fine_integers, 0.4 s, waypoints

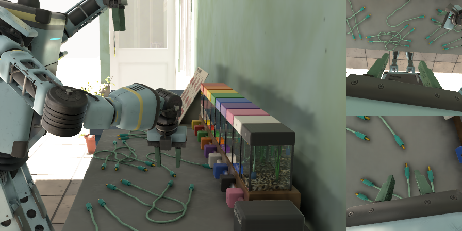R 487 -220 896, 6 34 -94, 98 -18 0, 47. L 333 14 1299, 8 -1 -100, -16 -99 0, 70. Base. Camera 419 -1527 1294, 6 98 -19, 100 -6 1
48744,-21971,89630,-22221,-18499,-3894,4692,33297,1436,129936,31210,-2529,1265,7000,0,0,0

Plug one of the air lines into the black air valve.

49151,-22072,88278,-22242,-18517,-3915,3032,28943,11714,119954,30240,-6204,2776,2999,-11,-4,0
